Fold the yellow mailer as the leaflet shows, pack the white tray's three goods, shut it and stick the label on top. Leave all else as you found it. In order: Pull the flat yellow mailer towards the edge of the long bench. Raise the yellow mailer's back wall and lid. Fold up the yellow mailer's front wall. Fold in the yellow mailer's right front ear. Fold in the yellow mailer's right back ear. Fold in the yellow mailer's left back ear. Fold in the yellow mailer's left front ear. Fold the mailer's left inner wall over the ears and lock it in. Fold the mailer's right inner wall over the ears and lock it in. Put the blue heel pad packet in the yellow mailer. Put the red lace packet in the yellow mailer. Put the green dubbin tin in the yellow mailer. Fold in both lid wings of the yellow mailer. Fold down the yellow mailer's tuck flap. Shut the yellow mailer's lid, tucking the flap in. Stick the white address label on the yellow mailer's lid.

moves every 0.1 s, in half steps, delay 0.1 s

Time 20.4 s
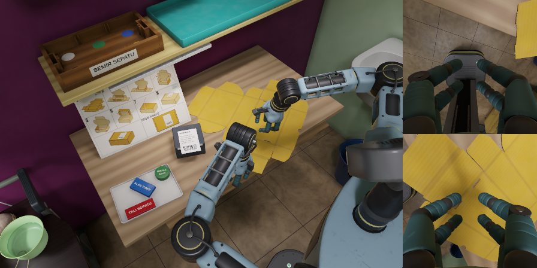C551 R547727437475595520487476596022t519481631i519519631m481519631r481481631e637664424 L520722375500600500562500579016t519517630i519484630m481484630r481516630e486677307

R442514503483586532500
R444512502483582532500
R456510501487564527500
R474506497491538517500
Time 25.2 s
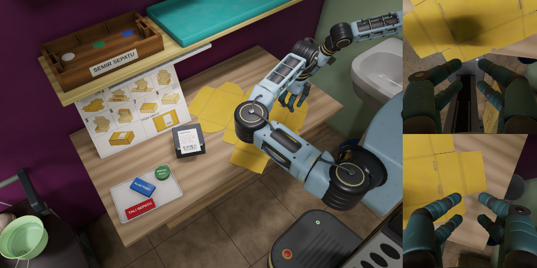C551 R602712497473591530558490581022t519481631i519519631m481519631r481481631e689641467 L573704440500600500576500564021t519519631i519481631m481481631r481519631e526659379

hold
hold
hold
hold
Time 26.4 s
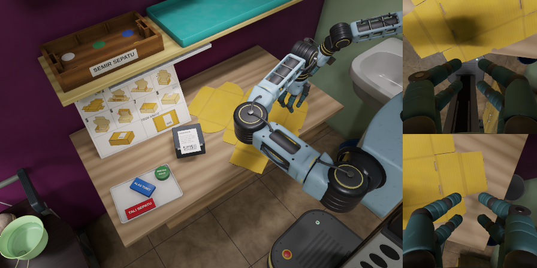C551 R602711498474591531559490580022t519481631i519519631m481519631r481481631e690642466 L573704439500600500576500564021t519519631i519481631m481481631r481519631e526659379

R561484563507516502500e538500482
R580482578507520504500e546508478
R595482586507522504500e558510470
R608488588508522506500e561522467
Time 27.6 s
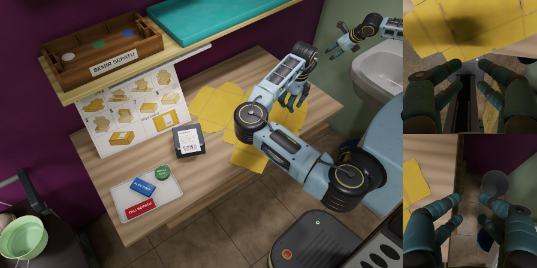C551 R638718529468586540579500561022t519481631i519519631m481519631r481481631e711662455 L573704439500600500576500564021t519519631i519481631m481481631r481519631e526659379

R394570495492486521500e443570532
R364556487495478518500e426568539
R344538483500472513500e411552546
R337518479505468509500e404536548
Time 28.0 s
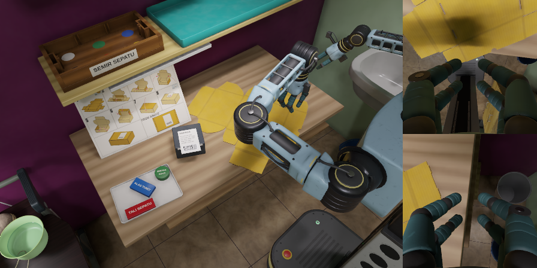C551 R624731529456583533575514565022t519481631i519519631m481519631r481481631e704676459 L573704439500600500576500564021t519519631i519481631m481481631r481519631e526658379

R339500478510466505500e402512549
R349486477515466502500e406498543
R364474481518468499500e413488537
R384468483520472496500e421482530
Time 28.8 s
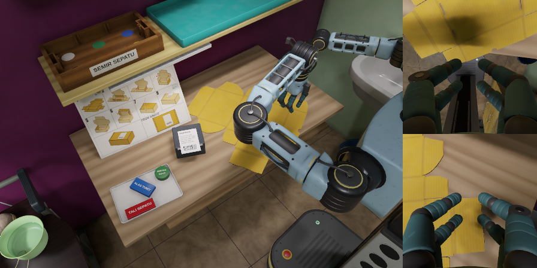C551 R580728524445579526548504588022t519481631i519519631m481519631r481481631e675676471 L573704439500600500576500564021t519519631i519481631m481481631r481519631e526658379

hold
R493494496
R499496496502500499500
hold
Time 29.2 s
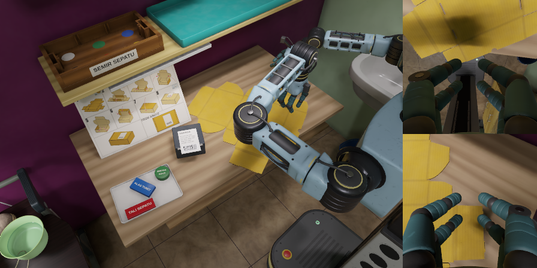C551 R576726524445579527545501589022t519481631i519519631m481519631r481481631e674675472 L573704439500600500576500564021t519519631i519481631m481481631r481519631e526659379

hold
hold
hold
L506500494500500494500
L520504490497500484500e497510497
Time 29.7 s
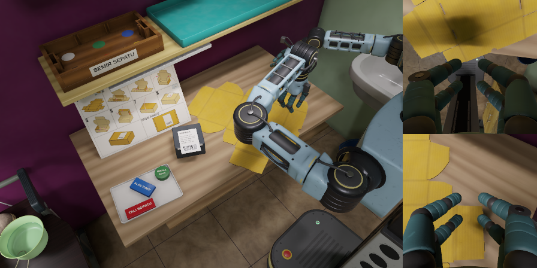C551 R576726524445579528545500589022t519481631i519519631m481519631r481481631e674675472 L573704439500600500576500564021t519519631i519481631m481481631r481519631e526659379

L540506486495500470500e491514492
L561504479492498454500e488516489
L580498476491496436500e482526481
R499498498 L598484470488492420500e478536475
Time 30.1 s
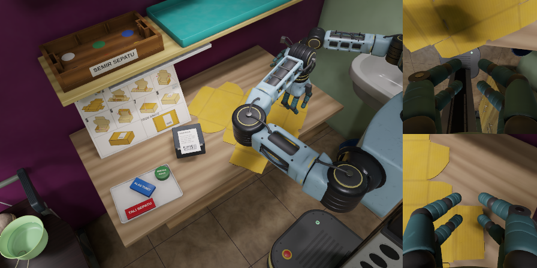C551 R576726524445579528545500589022t519481631i519519631m481519631r481481631e674675472 L578705438513599498576492565021t519519631i519481631m481481631r481519631e525660378

L610462471486486404500e477544472
L611432475483478390500e472548463
L603400488479466377500e473556458
L579368505473454368500e469560447
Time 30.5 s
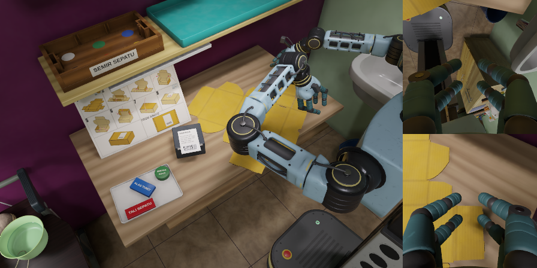C551 R576726524445579527545500589022t519481631i519519631m481519631r481481631e674675472 L596700434558581493560463571021t519519631i519481631m481481631r481519631e522666374

L539346532464440362500e472568442
L489338560454428361500e474568435
L431350590443416361500e477568430
L376380615433404368500e480562429
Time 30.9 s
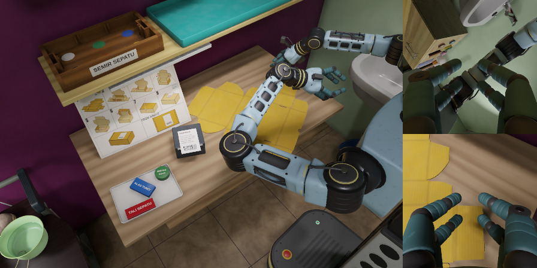C551 R576726524445579527545500589022t519481631i519519631m481519631r481481631e674675472 L606673439598513513493456590021t519519631i519481631m481481631r481519631e516677363

L340430634426394387500e482546432
L334484636423392417500e482520449
L346536620420396449500
L365580591415404476500e483476478
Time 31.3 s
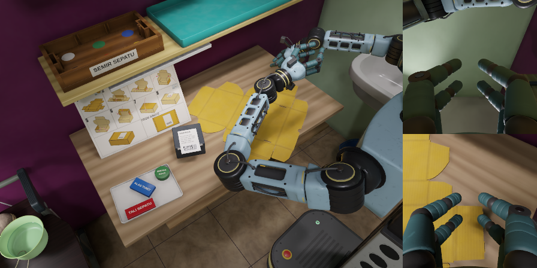C551 R576726524445579528545500589022t519481631i519519631m481519631r481481631e674675472 L585659459575475561438506578022t519519631i519481631m481481631r481519631e514682355

L375618555408412492500e485470484
L381650513398420500500e487474483
L380676470391426498500
L380686430391426493500
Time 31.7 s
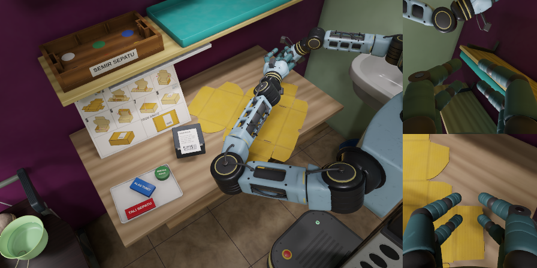C551 R576726524445579528545500589022t519481631i519519631m481519631r481481631e674675472 L563676472533508594413541527022t519519631i519481631m481481631r481519631e511678352

L383680396397422490500
L388662373405420491500
L398638357413422497500
L409610352423426500500
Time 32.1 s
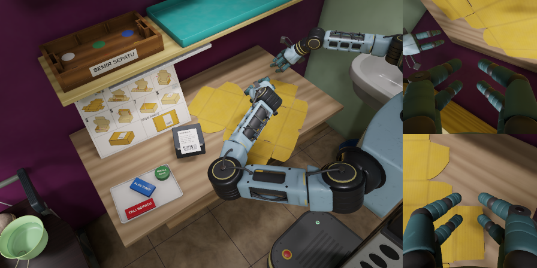C551 R576726524445579527545500589022t519481631i519519631m481519631r481481631e674675472 L543706459497560580417543465022t519519631i519481631m481481631r481519631e509677347

L424584354430434504500
L437562362440442508500
L451544379450452509500
L461528399461460510500
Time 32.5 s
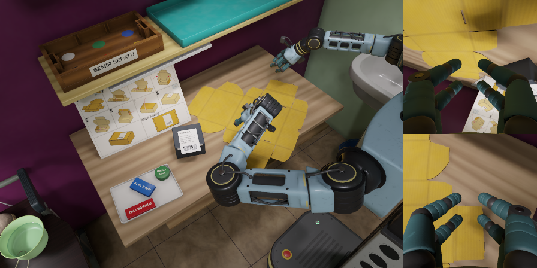C551 R576726524445579528545500589022t519481631i519519631m481519631r481481631e673675472 L528724432470586541441517421022t519519631i519481631m481481631r481519631e508677342

L472518423469470509500
L482508447479480506500
L491504469
L496500487
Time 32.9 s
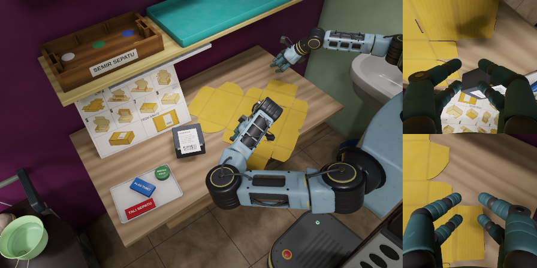C551 R576726524445579528545500589022t519481631i519519631m481519631r481481631e673675472 L523727420462590522454502411022t519519631i519481631m481481631r481519631e508676341

hold
hold
hold
hold
R485530505 L485532507
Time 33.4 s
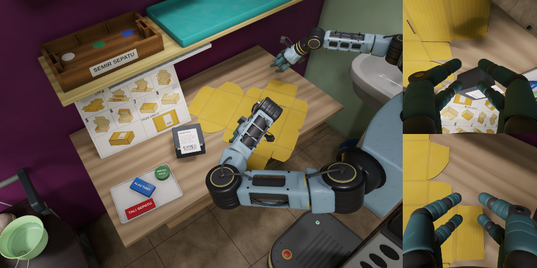C551 R576726524445579528545500589022t519481631i519519631m481519631r481481631e673675472 L523727419461590520455500411022t519519631i519481631m481481631r481519631e508676341

R469566514 L469566514
R452600521 L454600522
R447614525 L447614525500500500500
R452602521 L453602523
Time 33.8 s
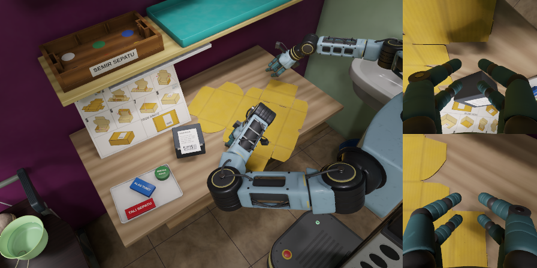C551 R571737527445579527545501589022t519481631i519519631m481519631r481481631e667678472 L518737422461590519455500411022t519519631i519481631m481481631r481519631e508679341

R464580513 L463580515e510522514
R481548506 L480548508
R492522500
hold
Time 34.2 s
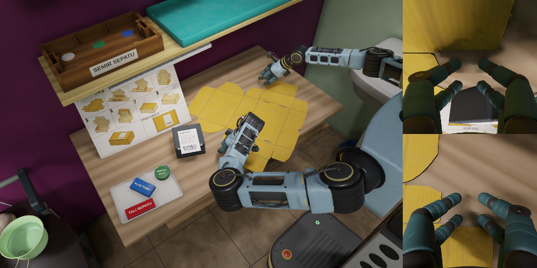C551 R565749529445579527545500589022t519481631i519519631m481519631r481481631e655685469 L512750425461590519455500410022t519519631i519481631m481481631r481519631e510683343

hold
L499500498
hold
R501500498 L499500498
R501502498 L501502498
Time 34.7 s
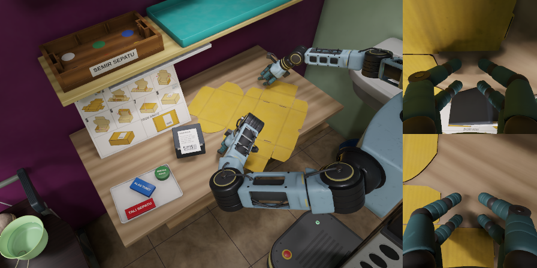C551 R565750529445579528545500589022t519481631i519519631m481519631r481481631e654685469 L512751425461590520455500411022t519519631i519481631m481481631r481519631e510684343

R501504498 L501506498
R501506498 L501508498
R501506496 L502508499
R501498498 L500498500
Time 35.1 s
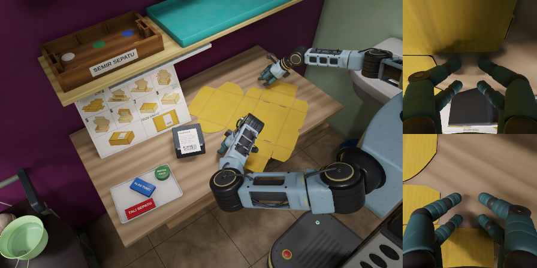C551 R565750529445579528545500589022t519481631i519519631m481519631r481481631e654686468 L512751425461590520455500411021t518519631i519481631m481481631r481519631e510684343

L500498500
hold
hold
Lt500501500
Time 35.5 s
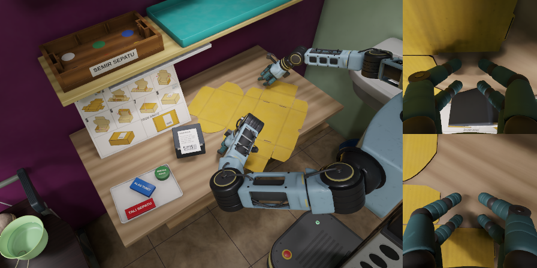C551 R565750529445579528545500589022t519481631i519519631m481519631r481481631e654686468 L512751425461590520455500411022t519519631i519481631m481481631r481519631e510684343

hold
L501500498
R499500498 L501502498
R499502498 Lt500499500
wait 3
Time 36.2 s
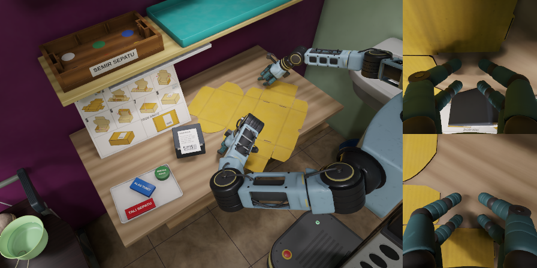C551 R565750530445579528545500589022t519481631i519519631m481519631r481481631e653686468 L512751425461590520455500411022t518519631i519481631m481481631r481519631e510684343

R514502490500502500500 L503502497500502500500
R528502483500506500500r500499500 L505502496500506500500
R544502474500512500500 L503502497500512500500
R555502467500514500500 L500502500500516500500
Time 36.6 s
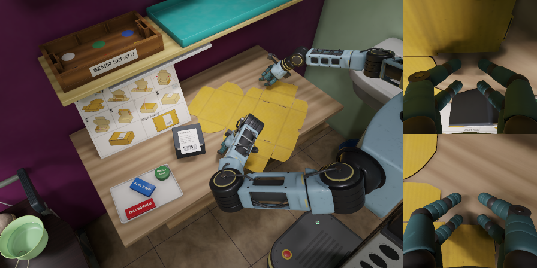C551 R568750528446579529547500588022t519481631i519519631m481519631r481481631e659686469 L512751425461590521453500412021t518518631i519481631m481481631r481519631e510684342

R563502460500518500500 L496502501500518500500t501501500
R570502454500520500500r500499500 L495502504500522500500
R576502448498524501500 L494502506500524500500
R581502442498526501500 L494502508500526500500
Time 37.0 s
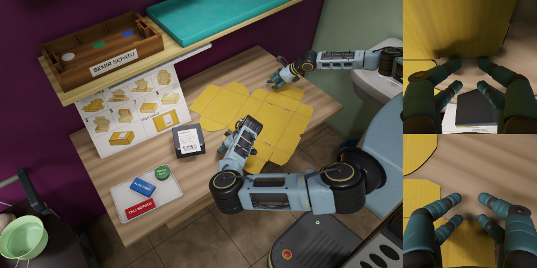C551 R577750522449579535555500583022t519481631i519519631m481519631r481481631e669685469 L512751425464590524445500417021t519518631i519481631m481481631r481519631e510683341

R585502436498528501500e586486486 L495502510501528502500
R587502434499528498500 L497502509501528502500
R586502432499528498500 L499502511502530501500t500501500
R583502431499528498500m500501500 L500502513502528499500
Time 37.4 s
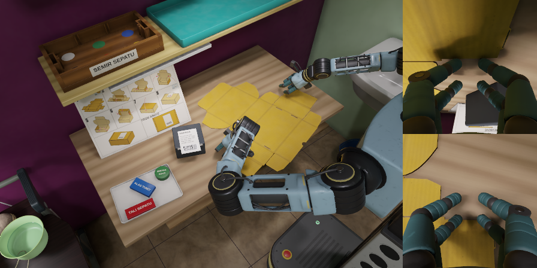C551 R593750511455579543569500573022t519481631i519519631m481519631r481480631e686682467 L511751427468590530431499427021t519519631i519481631m481481631r481519631e509682339

R575502431500528500500r500501500 L500502515502528499500t499501500
R570502435500526500500 L502502514500526500500i500499501
R562500442500522500500 L502502514500524500500t499501501
R555500448499520498500 L504502513500520500500
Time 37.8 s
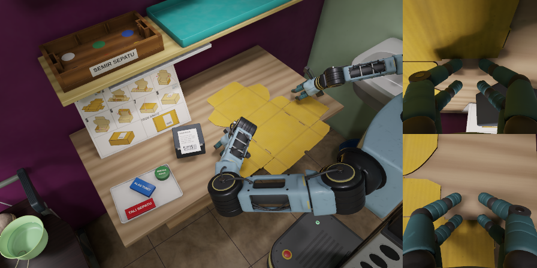C551 R603750502461578548578500563022t519481631i519519631m481519631r481480631e694681464 L512751429473590534422500437021t518520631i519483631m481481631r481519631e509682339

R544500458499516498500 L503502511502516499500i500497501
R533502465499514498500 L505502509502512501500
R520502477 L504502505502508499500i500497501
R513498488 L501500504t501499500i500497501
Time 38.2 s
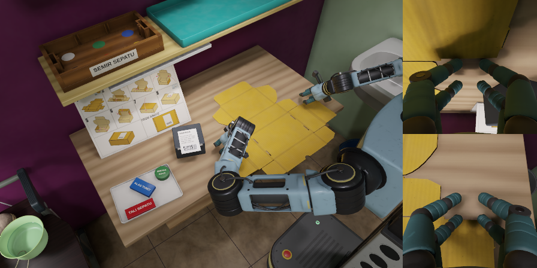C551 R610750495466579552583500555022t519481631i519519631m481519631r481481631e700679461 L512751431476590536417500445022t518520631i519482631m481481631r481519631e509681339

R503488497 L499488504500502500500
R501476502 L498478507i500497501
R497476503 L499476504t500499500i500499500
Li500501500
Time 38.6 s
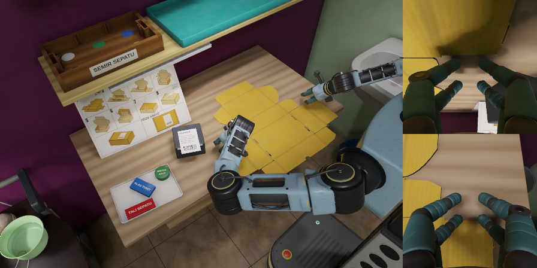C551 R611749495467579552584500555022t519481631i519519631m481519631r481481631e700678461 L512749432476590536416500445023t519520631i519480632m481481631r481519631e509681339

R499492498 Li500501499
hold
hold
hold
R498500501 L498498499
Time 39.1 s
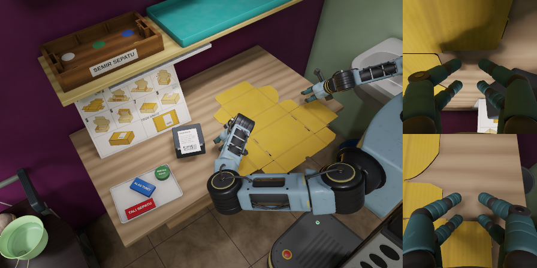C551 R610747495467579552584500555022t519481631i519519631m481519631r481481631e701677461 L512748432476590536416500445022t519519631i519481631m481481631r481519631e508680339

R492500502 L493498498 B498500498
R483500505500498500500 L487498498500498500500 B495499495
R473498506 L480500496 B492499493
R465498509501496502500e469514514 L474498495500496500500 B489498491
R456498513501494502500e461516516 L465498496500494500500 B487498489
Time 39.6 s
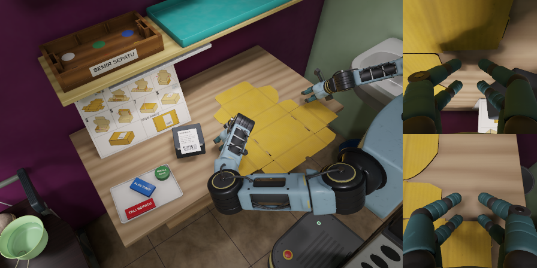C551 R611747495467579552584500554022t519481631i519519631m481519631r481481631e701679460 L512748432476590536416500446022t519519631i519481631m481481631r481519631e509680339

R446498516500494500500 L459498496500494500500 B486498488
R441498518500492500500 L455500497500494500500 B485498487
R436498517500494500500 L453500496502492499500 B485498486
R437496519501492502500 L453500496 B484497486
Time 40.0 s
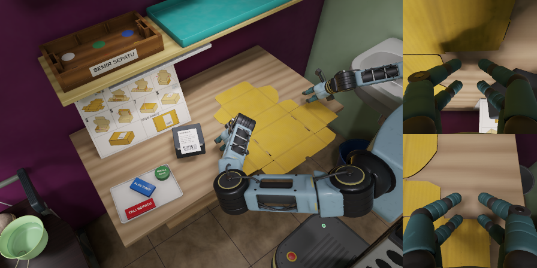C551 R612748495467579551584500554022t519481631i519519631m481519631r481481631e703681456 L513748432477590536416500446022t519519631i519481631m481481631r481519631e513679339

R439498519 L453498496501492502500 B485498487
R443498517501494502500 L455498495501494502500 B485498488
R446498514500494500500 L459498496501494502500 B487498488
R452498513500494500500 L463500496500494500500 B489498490
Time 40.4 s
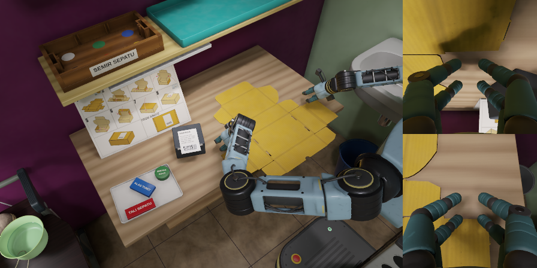C551 R612747495467579552584500554022t519481631i519519631m481519631r481481631e703686451 L513748432476590537416500446022t519519631i519481631m481481631r481519631e518679338

R461498510 L472500498 B491499492
R471498509502496499500 L479500498500496500500 B494499494
R482498503 B496499497
hold
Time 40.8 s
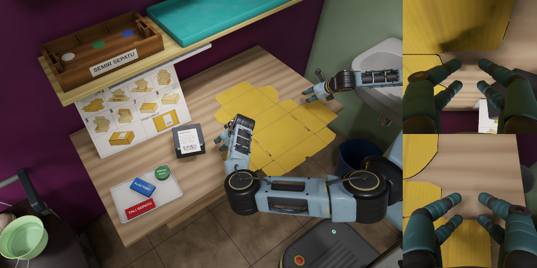C551 R611747495467579552584500554022t519481631i519519631m481519631r481481631e702687449 L512748432476590537416500446022t519519631i519481631m481481631r481519631e519679338

R498500501
L499498498
hold
hold
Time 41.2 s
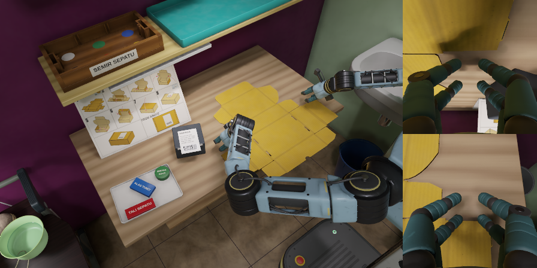C551 R611747495467579552584499555022t519481631i519519631m481519631r481481631e702687449 L512748432476590537416500445022t519519631i519481631m481481631r481519631e520679338

hold
R497488511493504512500 L511474488502500501500
R491480524485508526500 L523454478505500503500
R486472536478512538500 L546450471506500505500
R482472537475512541500 L568464471506500505500
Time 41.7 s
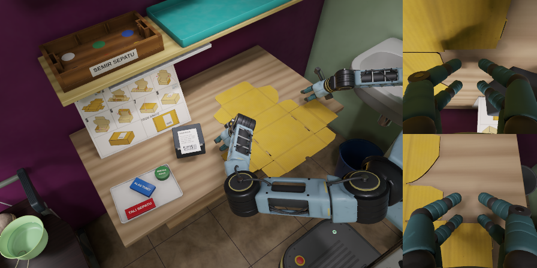C551 R609746498462579549585508552022t519481631i519519631m481519631r481481631e703687449 L514744430475589538416500445022t519519631i519481631m481481631r481519631e518677334

R476478537474514544500 L600484472507500504500
R468488533473512542500 L625496470508500506500
R461496529471512542500 L643504469510500505500
R456502526470512540500 L651504469510500505500
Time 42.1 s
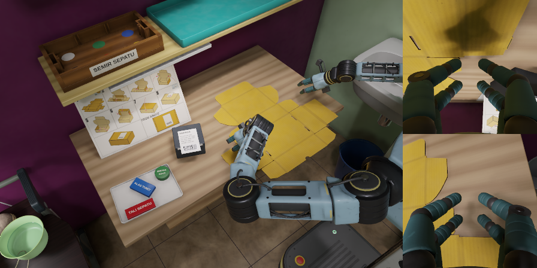C551 R606743503449575541584533544022t519481631i519519631m481519631r481481631e703687449 L527741426473587541416500445022t519519631i519481631m481481631r481519631e518678332

R453504525470512540500 L653506468510498505500
R453506525470512540500e457518503 L653506468510500505500e527540555
R453508523468512539500 L653506468510500505500e534544565
R453506523468510539500 L650506469510500505500
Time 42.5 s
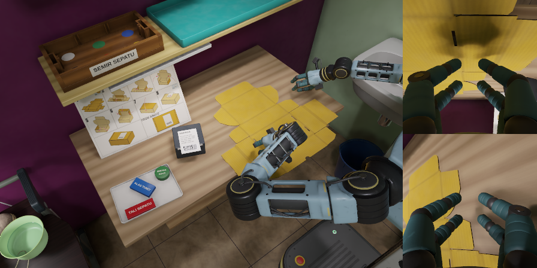C551 R598743507435569532576557531022t519481631i519519631m481519631r481481631e697690449 L551742422469584546417500445022t519519631i519481631m481481631r481519631e521684337

R453508523467510537500 L634504472510500505500
R453508523467508537500 L612506476508500506500
R456506520470508532500 L580522482
R463506515473506527500 L550540487502500501500
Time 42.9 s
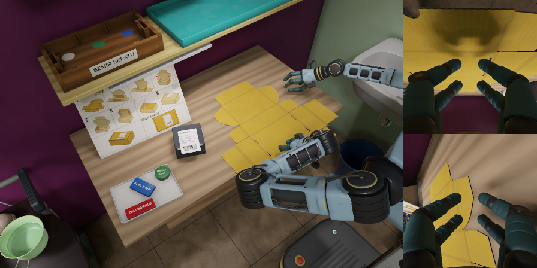C551 R589745512422558523561578512022t519481631i519519631m481519631r481481631e685696448 L576743417466579550417500445022t519519631i519481631m481481631r481519631e530693350

R475504508482504518500 L523550493
L509548495502500499500
L502542499
L500536500
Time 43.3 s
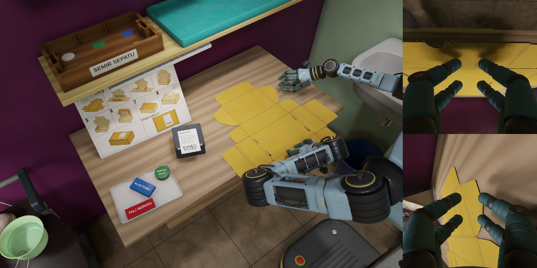C551 R584745513417552519553585503022t519481631i519519631m481519631r481481631e680698447 L580750416466579551417500444022t519519631i519481631m481481631r481519631e533697351

hold
L499514498
hold
Lt500500499
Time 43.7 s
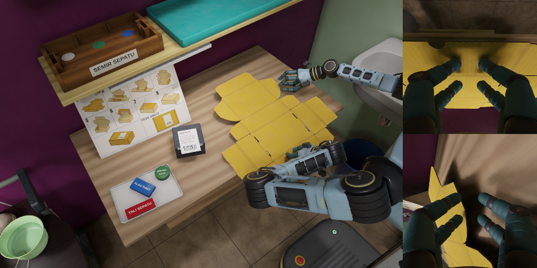C551 R584746513417551519553585503022t519481631i519519631m481519631r481481631e680698446 L580754416466579551417500444022t518519631i519481631m481481631r481519631e534698350

hold
hold
R483496491
R466496483
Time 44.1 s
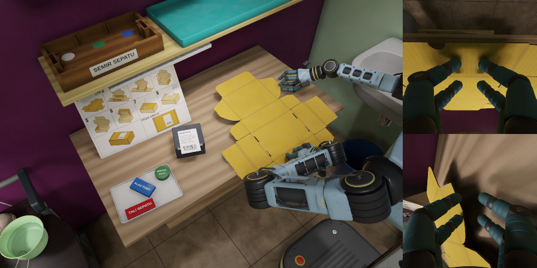C551 R584745513417552520553585503022t519481631i519519631m481519631r481481631e679698446 L580754416466579551417500444022t518519630i519481631m481481631r481519631e534698350

R449494476 Lt500500501
R446496473
R449494470
R455492470505498503500 L498494501
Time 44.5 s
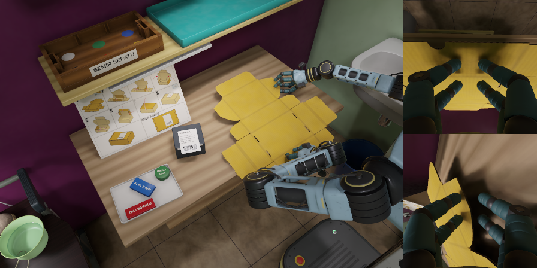C551 R578745510417552519553585503022t519481631i519519631m481519631r481481631e676698446 L580754416466579551417500444022t518519631i519481631m481481631r481519631e534698350

R470488469517486514500 L496470507506500505500
R486488473530478522500 L491446517511500507500e493480512
R497490482528480523500 L485444540516500510500e496476522
R501494489519488515500 L480454565518500511500
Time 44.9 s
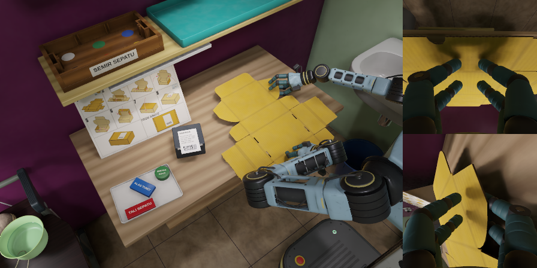C551 R572744505412544517546587515022t519481631i519519631m481519631r481481631e674702443 L579749418464576554417500444022t518519631i519481631m481481631r481519631e533696352

R503496495 L472474592521500514500
L469486610521500514500
L471494603521500513500
L476502585518502511500
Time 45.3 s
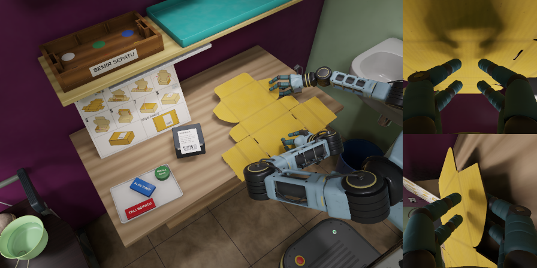C551 R572743505409539517542588521022t519481631i519519631m481519631r481481631e674703442 L574745433459567561417500444022t518519631i519481631m481481631r481519631e536694358

Ri500500499 L485518553
L492534528
Ri500499499 L498540509e512510505
L500536500e509508503
